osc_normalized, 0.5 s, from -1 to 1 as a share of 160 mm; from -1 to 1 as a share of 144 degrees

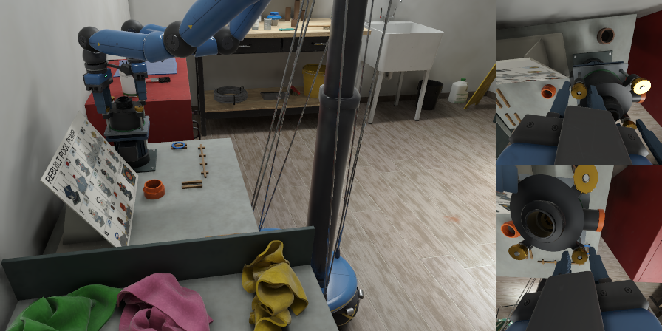R 585 -66 252, 0 0 -100, 52 -85 0, 36. L 660 75 252, 0 0 -100, 2 -100 0, 36. Base. Camera 31 1197 724, 10 -86 -50, -99 -13 1

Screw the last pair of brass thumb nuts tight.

[0.002, 0.000, 0.000, -0.002, -0.001, 0.443, 0.25, 0.003, 0.000, 0.000, 0.001, 0.001, 0.442, 0.24, 0.000, 0.000, 0.000]
